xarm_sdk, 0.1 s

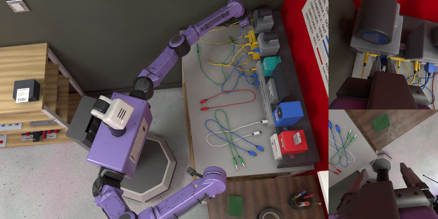R 484 -118 309, 1 0 -100, 0 -100 0, 94. L 490 809 155, 52 21 -83, 38 -93 0, 19. Base. Camera 422 -269 1528, -17 32 -93, 95 30 -7
right.set_servo_cartesian([484.1, -117.8, 308.8, -179.8, -0.4, -0.1])
right.set_gripper_position(850)
left.set_servo_cartesian([489.7, 808.5, 154.6, -180.0, -34.0, 22.0])
left.set_gripper_position(170)
base.move(0.0, 0.0, 0.0)

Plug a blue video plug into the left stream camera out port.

right.set_servo_cartesian([489.3, -113.9, 306.6, -180.0, -0.1, -0.1])
left.set_servo_cartesian([492.6, 810.9, 150.5, -180.0, -34.3, 22.2])
left.set_gripper_position(0)
